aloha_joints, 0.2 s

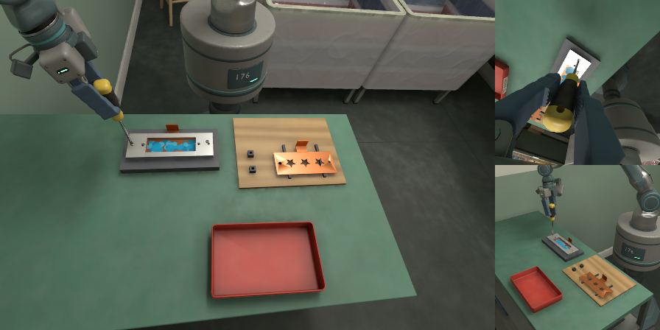R joints 61 34 88 13 69 -149, 348 -459 181, 9 25 -96, -99 13 -6, 29. Torso joints 144. Base. Camera 818 -426 604, -41 33 -85, 47 88 11
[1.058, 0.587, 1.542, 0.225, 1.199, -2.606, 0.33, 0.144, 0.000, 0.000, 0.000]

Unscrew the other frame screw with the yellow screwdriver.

[1.057, 0.588, 1.541, 0.224, 1.201, -2.607, 0.00, 0.144, 0.000, 0.000, 0.000]
